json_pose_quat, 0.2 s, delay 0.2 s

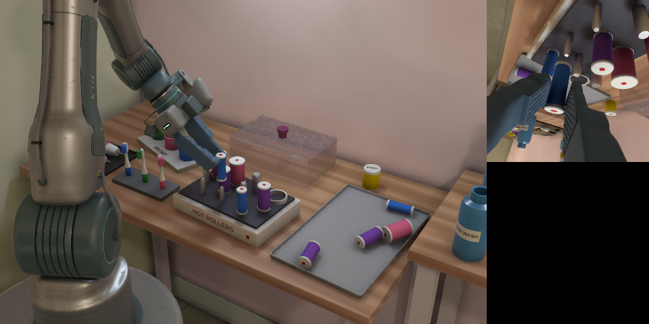R 463 86 154, 25 -59 -77, 93 36 3, 20. Base. Camera -367 -624 780, 68 53 -51, 60 -80 -2
{"arm": {"position": [0.463, 0.086, 0.154], "rotation": [0.289, 0.538, 0.771, -0.180], "gripper": 0.020}, "base": [0.000, 0.000, 0.000]}

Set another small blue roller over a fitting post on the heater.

{"arm": {"position": [0.464, 0.087, 0.134], "rotation": [0.288, 0.535, 0.772, -0.190], "gripper": 0.000}}
